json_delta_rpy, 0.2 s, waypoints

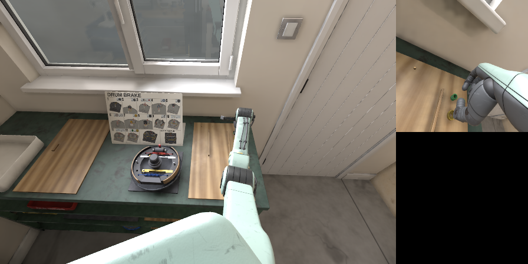R 517 652 45, 0 0 -100, 65 76 0, 13, tips 22 34 128, 23 79 131, 8 53 89, -13 49 80. Base. Head 70 48. Camera 57 74 804, 23 63 -74, 94 -34 0

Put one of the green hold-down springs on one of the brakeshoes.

{"arm": {"position": {"x": -3.8, "y": 3.7, "z": -15.1}, "thumb": {"thumb_x": -0.1, "thumb_y": -0.3, "thumb_z": 0.2}, "index": {"index_x": -0.3, "index_y": -0.8, "index_z": -0.1}, "middle": {"middle_x": 0.0, "middle_y": -0.3, "middle_z": -0.3}, "ring": {"ring_x": 0.0, "ring_y": 0.0, "ring_z": 0.1}}, "base": {"forward": 0.2, "left": 0.0, "turn_left": 0.0}}
